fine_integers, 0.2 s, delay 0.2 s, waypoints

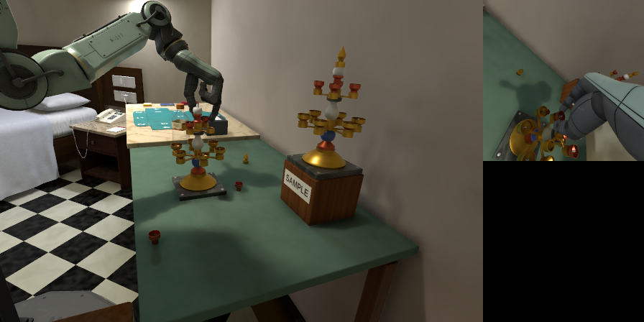R 459 247 203, 3 -26 -97, 100 9 1, 11, tips 19 34 149, 21 74 151, 8 54 76, -14 51 67. Base. Camera 493 -496 366, 9 93 -37, 100 -8 5
45948,24744,20345,19788,21623,-2476,1059,1950,3411,14881,2108,7363,15072,845,5396,7596,-1425,5131,6719,0,0,0

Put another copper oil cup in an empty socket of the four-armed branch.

45951,24729,20319,19882,21551,-2624,2061,2004,2758,14883,2010,8207,14979,845,5496,7996,-1425,4931,7319,31,0,5
